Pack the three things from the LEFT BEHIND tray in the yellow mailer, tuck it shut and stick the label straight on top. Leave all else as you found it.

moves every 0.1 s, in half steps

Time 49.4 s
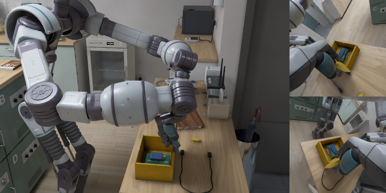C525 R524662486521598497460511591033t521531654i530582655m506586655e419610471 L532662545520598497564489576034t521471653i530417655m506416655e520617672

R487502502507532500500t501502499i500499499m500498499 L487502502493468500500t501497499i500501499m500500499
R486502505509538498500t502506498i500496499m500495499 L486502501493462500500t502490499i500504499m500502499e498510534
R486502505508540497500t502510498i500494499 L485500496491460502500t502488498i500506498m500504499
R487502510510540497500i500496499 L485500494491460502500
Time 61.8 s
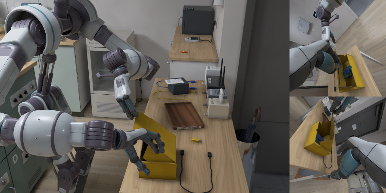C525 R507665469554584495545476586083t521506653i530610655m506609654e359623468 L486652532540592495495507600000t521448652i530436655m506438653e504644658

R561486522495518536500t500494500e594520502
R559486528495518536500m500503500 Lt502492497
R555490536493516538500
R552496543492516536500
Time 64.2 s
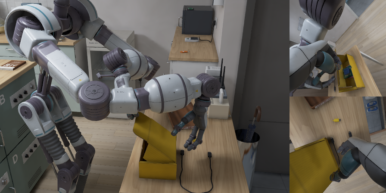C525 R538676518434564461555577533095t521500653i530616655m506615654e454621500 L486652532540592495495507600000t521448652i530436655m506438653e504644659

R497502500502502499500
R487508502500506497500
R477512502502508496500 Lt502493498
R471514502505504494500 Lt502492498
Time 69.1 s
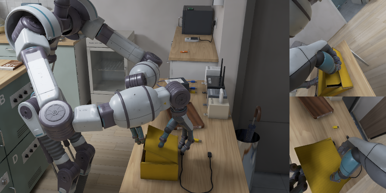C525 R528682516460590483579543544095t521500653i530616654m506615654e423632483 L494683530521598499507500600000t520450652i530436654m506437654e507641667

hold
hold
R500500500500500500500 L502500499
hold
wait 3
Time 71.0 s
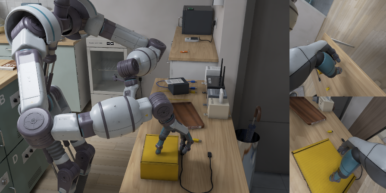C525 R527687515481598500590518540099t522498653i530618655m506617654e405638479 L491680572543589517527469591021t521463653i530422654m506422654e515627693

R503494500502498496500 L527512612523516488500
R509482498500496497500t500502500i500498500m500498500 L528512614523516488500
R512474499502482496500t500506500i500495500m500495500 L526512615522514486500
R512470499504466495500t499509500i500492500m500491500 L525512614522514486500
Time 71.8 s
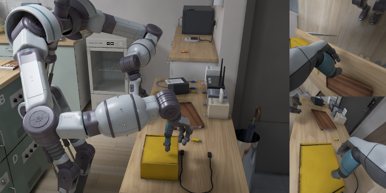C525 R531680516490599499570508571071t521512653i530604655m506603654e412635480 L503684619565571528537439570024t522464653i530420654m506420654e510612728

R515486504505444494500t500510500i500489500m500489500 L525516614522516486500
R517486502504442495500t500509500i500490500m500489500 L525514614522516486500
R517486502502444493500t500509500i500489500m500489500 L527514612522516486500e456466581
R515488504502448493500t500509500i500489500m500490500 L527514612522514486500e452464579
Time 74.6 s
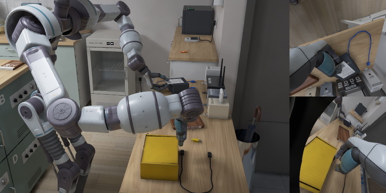C525 R537675517500600501509499600024t522535653i530580655m506580654e430631486 L534689714597518514518402502016t522460653i530424654m506424654e457586786

L510500503i500504500m500504500
Lt500497500i500504500m500505500
L500500500t500497500i500505500m500505500
Lt500497500i500505500m500505500
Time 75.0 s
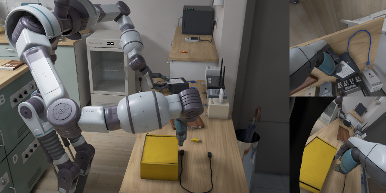C525 R537675517500600501509499600024t522535653i530580655m506580654e430631486 L535689715597518514518402502007t522457653i530429655m506430654e457586786

Lt499497500i500505500m500505500
Lt499502500i500505500m500505500
Lt500498499i500501499m500499499
Lt500494498i500502498m500499499
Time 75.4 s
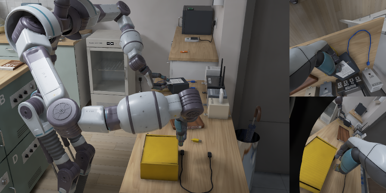C525 R537675517500600501509499600024t522535653i530580655m506580654e430631486 L535689715597518514518402502002t522456653i530435654m506434654e457586786

Lt501487497i500506498m500502499
Li500506498m500504499
hold
L500496500t501489497
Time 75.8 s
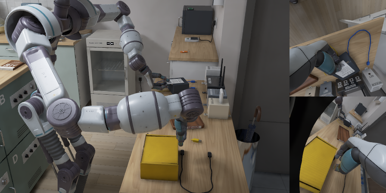C525 R537675517500600501509499600024t522535653i530580655m506580654e430631486 L535689715597518514518402502000t522454653i530436653m506436653e457586786

L500488500
L500474500i499505498
L498458501i499506498m500502499
L498444501
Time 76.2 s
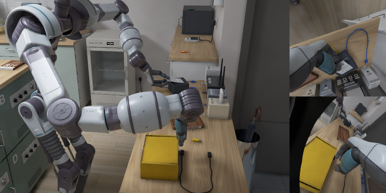C525 R537675517500600501509499600024t522535653i530580655m506580654e430631486 L535683715597518514518402502000t522452653i529436654m506435653e454584787

L499438496
L500440480500504500500
L500448460501504502500
L500462433501506502500
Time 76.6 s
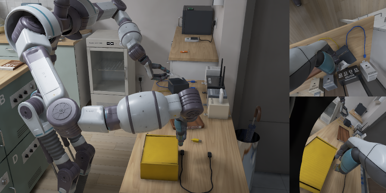C525 R537674517500600501509499600024t522535653i530580655m506580654e430631486 L535671709597519512519402501000t522452653i529436654m506435653e451581789

L502480409502506503500e575524466
L500494393502506503500e600530450
L498500384502506503500
L491506382501506504500
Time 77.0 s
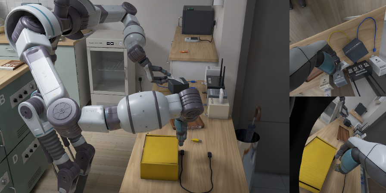C525 R537674517500600501509499600024t522535653i530580655m506580654e430631486 L534670686597521508522402499000t522452653i529436654m506435653e469587780

L488506384501506504500
L485502386502506503500e604536412
L482500386502506503500e601532404
L479498386501506504500e593532398
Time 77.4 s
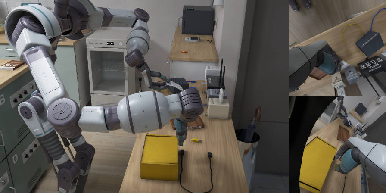C525 R537675517500600501509499600024t522535653i530580655m506580654e430631486 L531670662597524504524403497000t522452653i529436654m506435653e491595762

L476496385501506504500e584534395
L475496386501506504500e577532390
L473494388500506503500e571530384
L472496389501506504500
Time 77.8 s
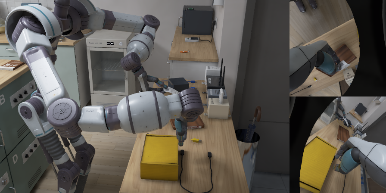C525 R537675517500600501509499600024t522535653i530580655m506580654e430631486 L525670638596527500527404495000t522452653i529436654m506435653e507601739

L473494388502506503500
L475492386502506503500
L472494386501506504500
L470494387501508504500e532518379
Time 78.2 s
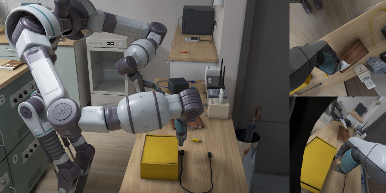C525 R537675517500600501509499600024t522535653i530580655m506580654e430632486 L520668615595530496529405493000t522452653i529436654m506435653e518608713

L473492388501508504500e526512378
L476490388500506503500
L474492389501506504500
L473492388501506504500
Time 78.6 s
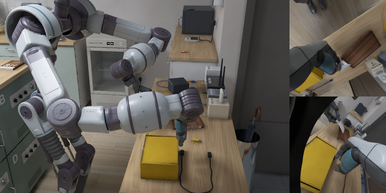C525 R537675517500600501509499600024t522535653i530580655m506580654e430632486 L514667591594533492532406491000t522452653i529436654m506435653e522611688

L475490386501506504500
L476490388501508504500
L476488388501508504500
L474490389502508503500
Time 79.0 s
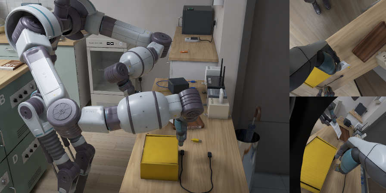C525 R537675517500600501509499600024t522535653i530580655m506580654e430632486 L509665567593536488534407488000t522452653i529436654m506435653e521612664

L476490388501508502500
L478490387500506503500
L480492387501506504500
L486496388501508504500
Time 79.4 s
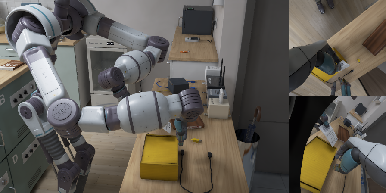C525 R537675517500600501509499600024t522535653i530580655m506580654e430632486 L505663543591538485536408485000t522452653i529436654m506435653e516612642

L493500390501510504500t500491497
L504512405499508506500
L511524422499508506500
L514538452
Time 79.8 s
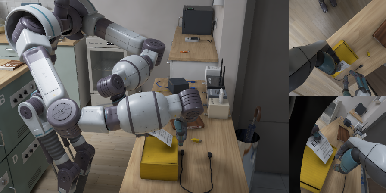C525 R537675517500600501509499600024t522535653i530580655m506580654e430632486 L506667524589541481538409483000t521452653i529436654m506435653e510612626

L512542476
L508534494
L504516499
L501506502500502500500
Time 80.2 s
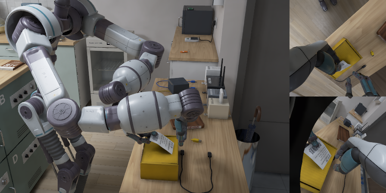C525 R537674517500600501509499600024t522535653i530580655m506580654e430632486 L507672522589541480538409483000t521452653i529436654m506435653e508615625

hold
hold
hold
L500498500497498502500
L500494500492494506500
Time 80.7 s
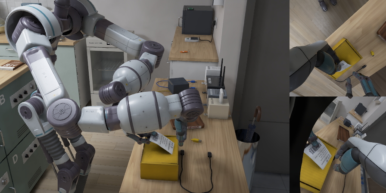C525 R537675517500600501509499600024t522535653i530580655m506580654e430632486 L507673522589542480539409483000t521452653i529436654m506435653e508615625

R496502501 L501494502489490508500
R491506502 L503494500488488511500e504504512
R478514501 L503502500492492516500
R467520502499502498500 L506506498497496520500
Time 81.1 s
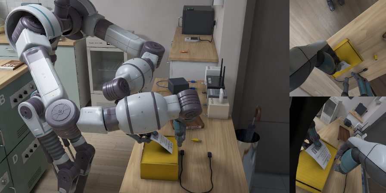C525 R535676517500600501509499600024t522535653i530580655m506580654e428632486 L507672522586548483547412493000t521452653i529436654m506435653e509616628

R461528502 L506512498501498522500
R467528502 L506510498501500522500
R478526501498500501500 L507510500502500519500
R487526502 L506510501502500516500
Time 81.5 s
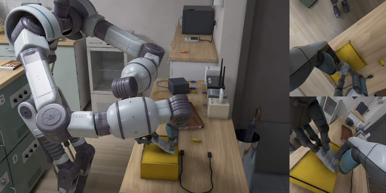C525 R528681517500600500511500599024t522535653i530580655m506580654e420635483 L508675522578560484560420492000t521452653i529436654m506435653e509619630

R494522502500500500500 L503506500
R497518500 L502504499501500504500t500493498i500505498m500501500
R497516500 L502502499t500498499i500502499
L504504499500500500500t500501500i500499500m500499500
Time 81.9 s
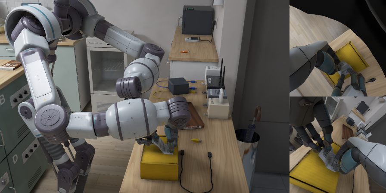C525 R527683518501600499511500599024t521535653i530580654m506580654e419636484 L508676522575564485563423492000t521453653i530436654m506435654e509619630

Ri500501500 L507506500
Rt501500500 L509508498t500501500i500498500m500499500
L508508497m500499500
L506506498t500503500i500496500m500497500
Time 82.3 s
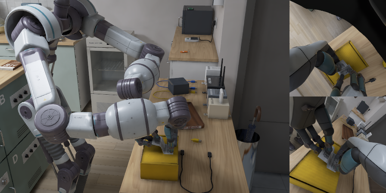C525 R527683518501600499511501599024t521535653i530580654m506580654e419636483 L509677522576564485563423492001t521455653i529434653m506433654e509620630

Rt501501500 Lt500507500i500490501m500491500
Ri501501501 L504500499t500511500i500485501m500488500
Lt500507500i500485501m500488500
Rt502501500 Lt500502500i500488500m500492500
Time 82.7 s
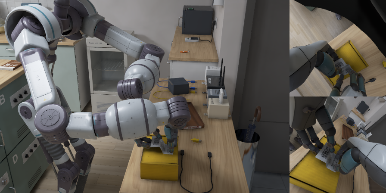C525 R527683518501600499511500599024t521535653i530580654m506580654e419636483 L510678522576564485563423492023t521464653i529420654m506421654e509620630

Ri500502501 Li500497500m500495500
Li500503500
Li500505500m500500501
Li500505500m500501500
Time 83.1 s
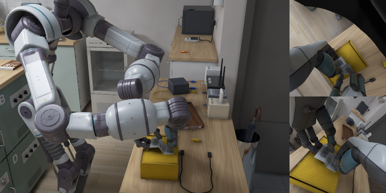C525 R527683518501600500511500599024t521535653i530579655m506580654e419636484 L510677522576564485563423492026t521463653i529418654m506416654e509620630

L502500496m500503500
Ri500503501 Li501502500m500504500
hold
Rt502502500
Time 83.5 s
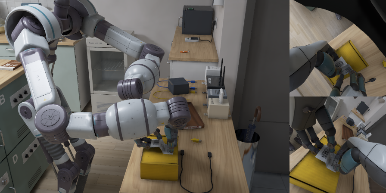C525 R527683518500600500511500599024t521535653i530579655m506580654e419636484 L510677522576564485563423492022t521463653i530422654m506420654e509620630

hold
hold
L497500500
Ri501504500 L493498500i499499500
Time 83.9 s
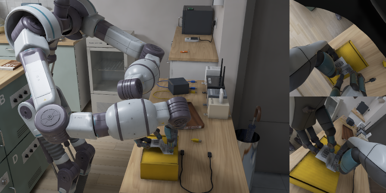C525 R527683518500600500510500599024t521536653i530580655m506580654e419636484 L509677522576564485563423492022t521463653i530422654m506421654e509620630

L486498501i499499501
L481498502
L477498502
Rt502501500i500502501 L474496502
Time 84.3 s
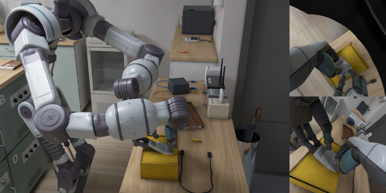C525 R527683518500600499510501599024t522536653i531581654m506580654e419636483 L506677522576563485563423492022t521463653i529420656m506420654e508620630

L474496502
Ri499501501 L477496502i500501499
Rt498499500 L486498501
Ri499502501 Li501500499
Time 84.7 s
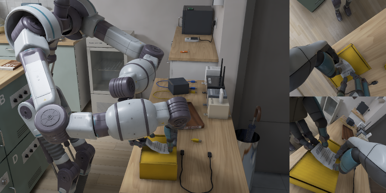C525 R527683518500600500510500599023t524538653i530580654m506580654e419636483 L502676523576563484563423492022t521463653i529421655m506420654e508621630

Rt498498501i499502501
Rt499499500
Rt499498500
Rt499498500
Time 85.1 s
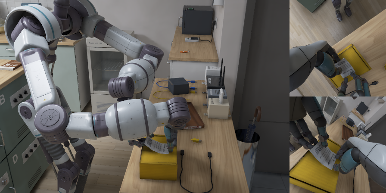C525 R527683518500600501510499599023t522537653i529579655m506580654e419636484 L501676523576563485563423492022t521463653i530421654m506420654e508621629

Rt499498500
Ri500504501 L504504499
Rt499499500
hold
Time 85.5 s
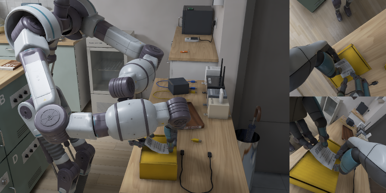C525 R527683518500600501510499599024t522536653i530579655m506580654e419636484 L502676523576563485563423492022t521463653i530421654m506420654e508621629

hold
R502512499t499499501i500504501 Lt500498500i499502500m500504500
R503508498 Lt500496500i499504500m500505500
R508504497i500505501 Li500504500m500505500
